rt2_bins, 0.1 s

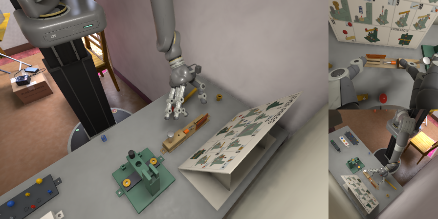R 556 311 124, 68 -1 -74, 7 -99 8, 92, tips 0 -59 176, 30 125 157, 0 56 178, -30 124 157. Camera 860 -82 667, -51 39 -76, 61 79 0

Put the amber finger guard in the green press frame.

0 131 134 122 128 127 131 101 128 128 128 128 128 128 128 128 128 128 128 128
